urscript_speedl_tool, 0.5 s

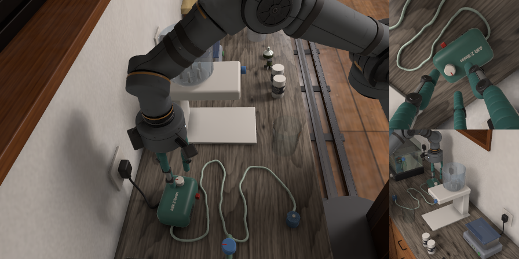R -118 637 445, 0 100 0, -10 0 -99, 51. Camera 759, -8 74 67, 99 10 0

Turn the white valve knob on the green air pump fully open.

speedl(in_tool([0.008, -0.008, 0.035, 0.02, -0.01, 0.00]), a=5)
rq_move(159)
